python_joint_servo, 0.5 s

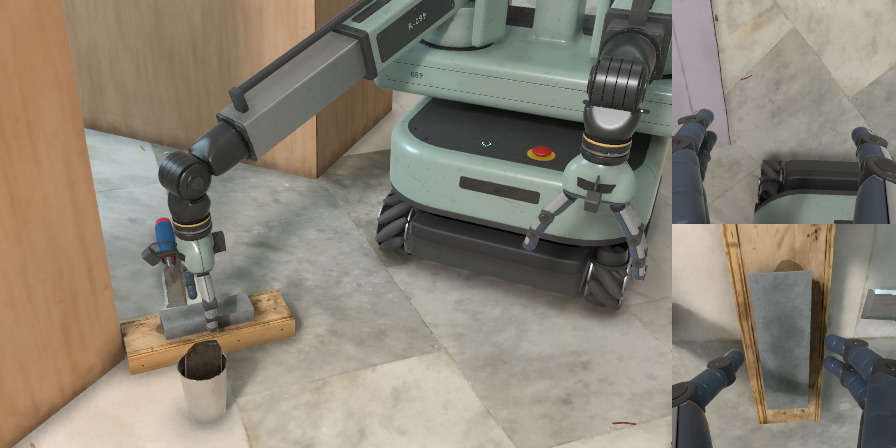R joints 21 71 235 0 -74 112, 619 -387 70, -4 2 -100, -68 -73 2, 76, tips 0 -47 146, 12 46 147, -12 46 147. L joints 1 88 25 0 -88 89, 494 175 261, 0 0 -100, 0 -100 0, 126, tips 0 75 145, 12 -74 147, -12 -74 147. Torso joints 14. Camera 1444 253 830, -78 -38 -51, -44 90 0
right.servo_j([0.364, 1.246, 0.235, -0.001, -1.291, 1.957])
right.gripper.move(0.076)
right.move_thumb(0.000, -0.047, 0.146)
right.move_index(0.012, 0.046, 0.147)
right.move_middle(-0.012, 0.046, 0.147)
left.servo_j([0.010, 1.531, 0.025, 0.000, -1.531, 1.561])
left.gripper.move(0.126)
left.move_thumb(0.000, 0.075, 0.145)
left.move_index(0.012, -0.074, 0.147)
left.move_middle(-0.012, -0.074, 0.147)
torso.move(0.014)

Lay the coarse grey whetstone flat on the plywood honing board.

right.servo_j([0.364, 1.356, 0.194, -0.001, -1.401, 1.957])
right.gripper.move(0.079)
right.move_thumb(0.000, -0.049, 0.146)
right.move_index(0.012, 0.048, 0.147)
right.move_middle(-0.012, 0.048, 0.147)
